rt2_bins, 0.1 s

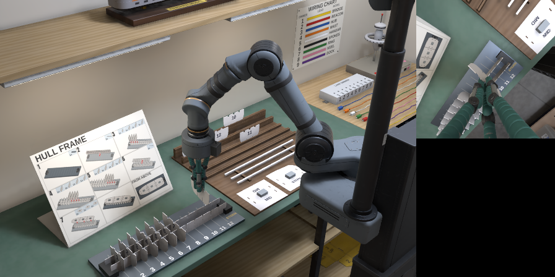R 402 348 124, 0 -2 -100, -18 -98 2, 5. Base. Camera -621 1197 1125, 64 -56 -53, -65 -76 1

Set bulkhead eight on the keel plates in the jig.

0 123 143 127 128 128 138 255 128 128 128
